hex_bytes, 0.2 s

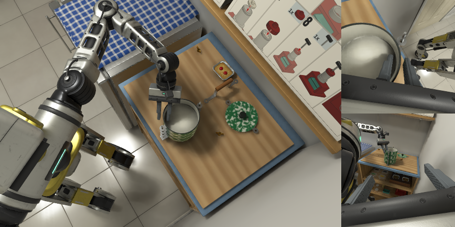R -361 742 -168, 72 14 68, 68 -37 -63, 110. L -28 912 297, -7 76 -65, -99 0 12, 24. Base. Camera 1055, 0 95 32, 100 0 0

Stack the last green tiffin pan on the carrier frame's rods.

80080080080080080000080A8007E8800800800C8C800800800
